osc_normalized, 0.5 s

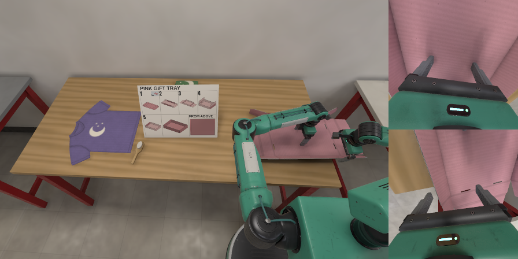R 479 -216 871, 20 1 -98, 98 4 20, 110. L 590 -79 815, 0 1 -100, -100 -4 0, 96. Base. Camera -63 437 1777, 58 6 -81, 5 -100 -4

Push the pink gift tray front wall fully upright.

[0.004, 0.010, -0.033, -0.003, -0.004, -0.001, -1.00, 0.000, 0.000, 0.000, 0.000, 0.000, 0.000, -0.74, 0.000, 0.000, 0.000]
